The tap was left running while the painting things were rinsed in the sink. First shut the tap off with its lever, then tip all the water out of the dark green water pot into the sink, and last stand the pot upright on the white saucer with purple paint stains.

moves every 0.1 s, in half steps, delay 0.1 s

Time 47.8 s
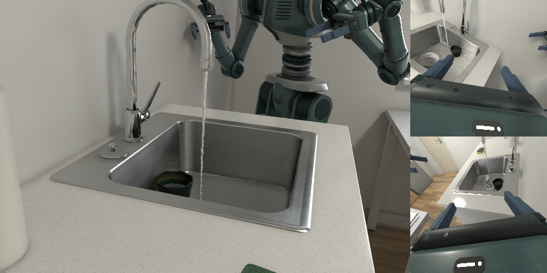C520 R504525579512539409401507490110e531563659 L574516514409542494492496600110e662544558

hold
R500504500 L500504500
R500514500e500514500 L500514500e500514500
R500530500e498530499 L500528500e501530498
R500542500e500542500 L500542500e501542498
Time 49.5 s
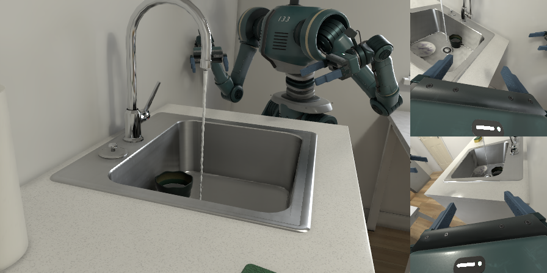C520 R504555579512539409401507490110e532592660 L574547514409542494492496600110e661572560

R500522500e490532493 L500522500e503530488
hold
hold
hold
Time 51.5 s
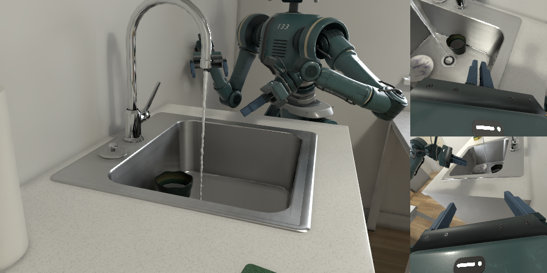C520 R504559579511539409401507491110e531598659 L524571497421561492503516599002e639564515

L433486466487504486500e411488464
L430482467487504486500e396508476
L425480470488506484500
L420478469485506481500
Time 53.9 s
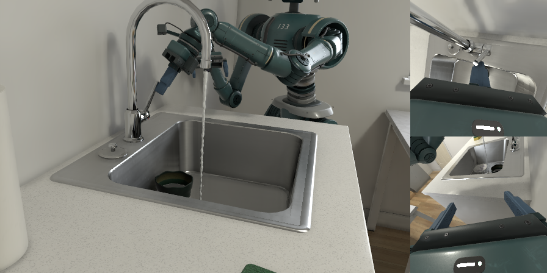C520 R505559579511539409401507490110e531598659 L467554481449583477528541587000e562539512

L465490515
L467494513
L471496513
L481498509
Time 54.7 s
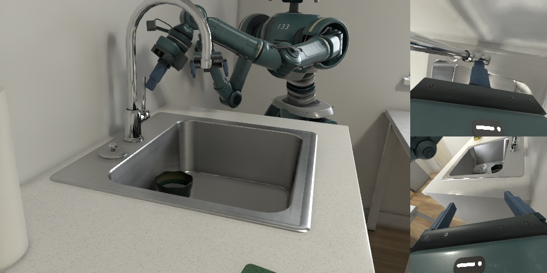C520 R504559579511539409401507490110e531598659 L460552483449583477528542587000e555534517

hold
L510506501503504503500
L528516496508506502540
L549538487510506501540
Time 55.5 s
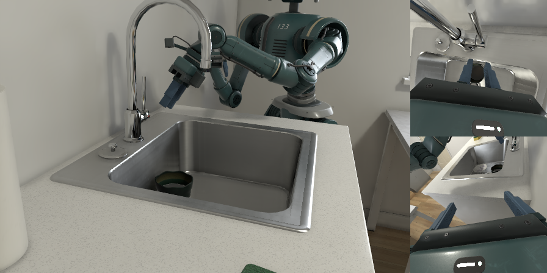C520 R504559579512539409401507490110e531598659 L473565481447584488533533588031e567546510

L543588487515508500500
L539590486516510501500
L536588483518512501500
L535584479519512499500
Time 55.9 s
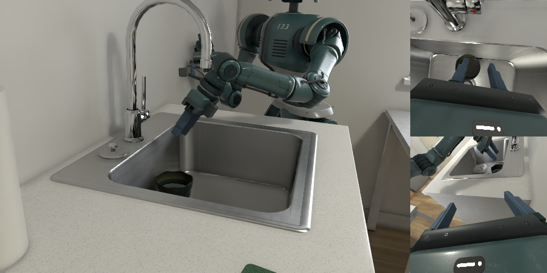C520 R504559579512539409401507490110e531598659 L482583478446584502539523589044e577555508

L529572479517510499500
L521552483513508499500
L515532490508506500500
L508516494
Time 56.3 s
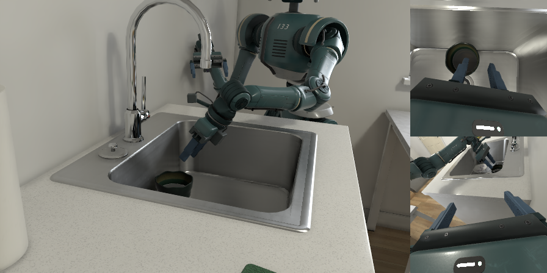C520 R504559579512539409401507490110e531598659 L488597474447583515545513588044e578557509

L503508497502500501500
hold
hold
hold
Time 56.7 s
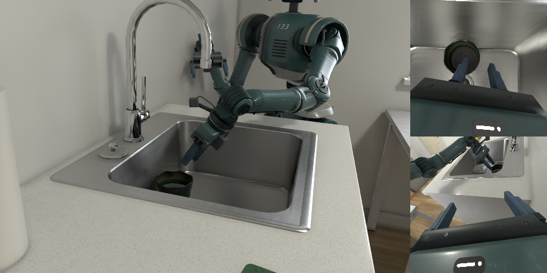C520 R504559579512539409401507490110e531598659 L488598473446583516545512588044e578557509

L500516500501502498500
L498532499
L494542500
L489542501
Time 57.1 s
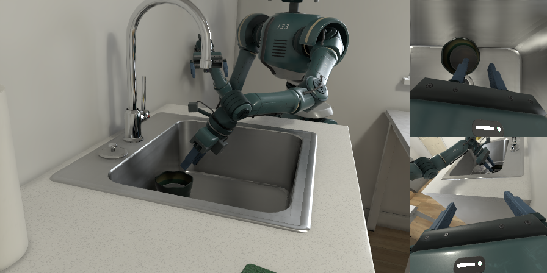C520 R504559579512539409401507490110e531598659 L488603473447583517546512588044e577558510

L486540504
L482534505
L482530505498500499500
L484524506
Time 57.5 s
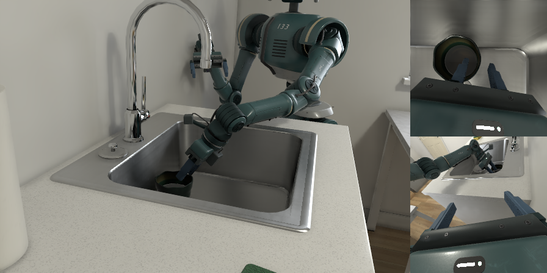C520 R504559579511539409401507490110e531598659 L485611474447583517546512588044e572558513

L491514504
L498504501
hold
L501500498500500500460
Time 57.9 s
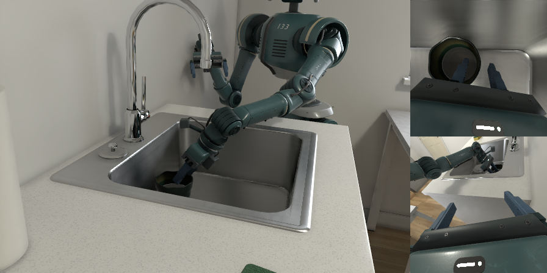C520 R504559579512539409401507490110e531598659 L483613475447583516546512588044e568557514

L500500500500500500460
L500500500500500500460
hold
hold
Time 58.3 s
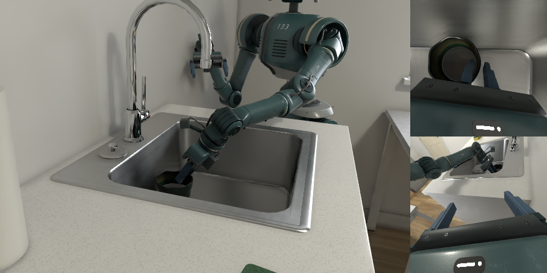C520 R504559579512539409401507490110e531598659 L483613474447583516546512588018e569557514

hold
hold
hold
hold
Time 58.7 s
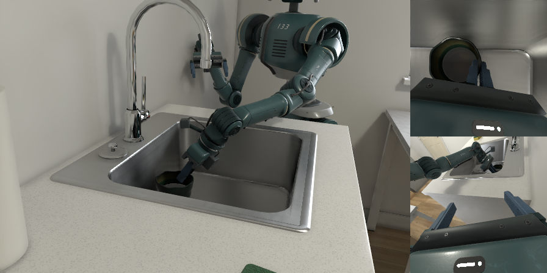C520 R504559579512539409401507490110e531598659 L483613474447583516546512588006e569557514

hold
L502484499
L506468495
L513452485
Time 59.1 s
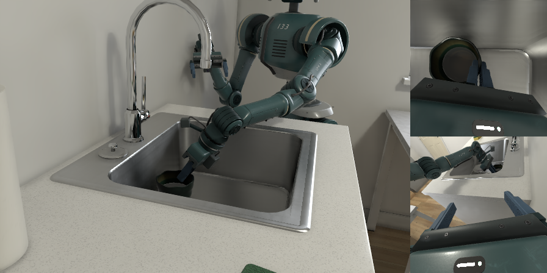C520 R504559579512539409401507490110e531598659 L484612474448584517546512588006e569557514

L521448477
L530456469
L532470468
L529482471
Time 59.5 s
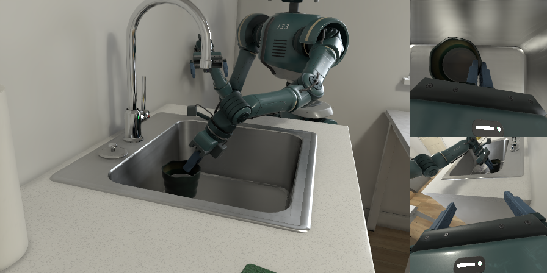C520 R504559579512539409401507490110e531598659 L489603469448584517546512588006e573555510

L521490477
L512494489
hold
L500498500
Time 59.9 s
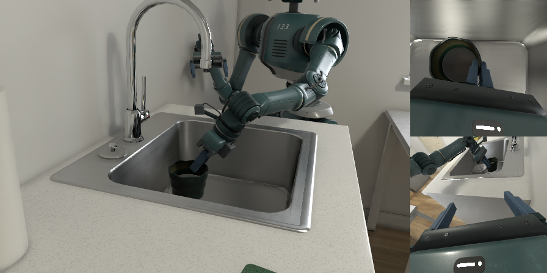C520 R504559579512539409401507490110e531598659 L493601465448583517546512588006e575553509

hold
hold
L505500506504496499500
L509502513510492495500
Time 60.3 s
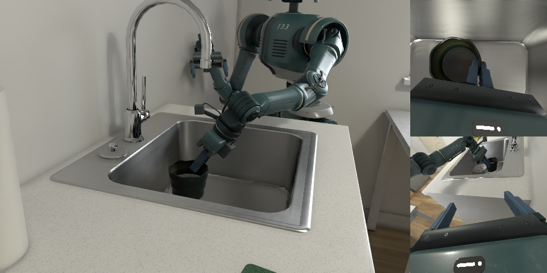C520 R504559579512539409401507490110e531598659 L493601465448583517546511588006e575553509

L515502519517488490500e503512503
L518500526524484490500e506514502
L516498530528480489500
L516496530530480490500
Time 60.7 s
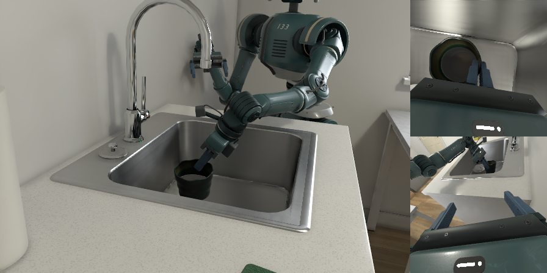C520 R504559579512539409401507490110e531598659 L496601470451584524538496593006e577555509

L514492529530480490500
L514490525532480490500
L510486524531480492500
L508482523531482492500
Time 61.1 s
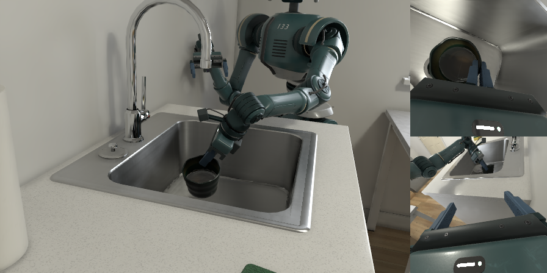C520 R504559579512539409401507490110e531598659 L499600476453581536522472593006e578556509

L507480521533482495500
L505476518532482497500
L506474514532482497500
L505470512532482497500
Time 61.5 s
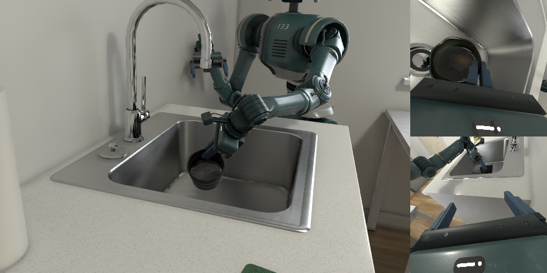C520 R504559579512539409401507490110e531598659 L500596480450573548509450586006e579557509

L504468509534482497500
L502466507534482499500
L501462502533482501500
L502460501533482501500
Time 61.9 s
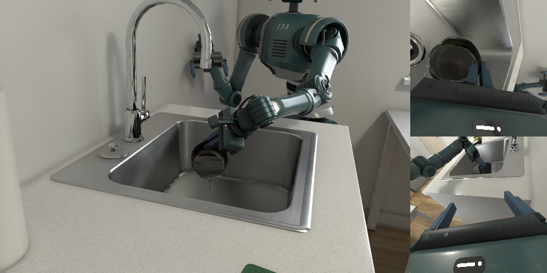C520 R504559579512539409401507490110e531598659 L501589482444560557498430571006e579556508

L503456497534482504500
L502454494534482506500
L503452490534482506500
L501450488534484506500
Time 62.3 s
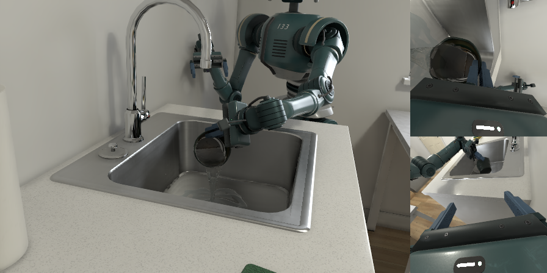C520 R504559579512539409401507490110e531598659 L501580481435543562492414551006e581556508

L502446486533484507500
L503444484533484507500
L504442478533484509500
L505438476535484510500
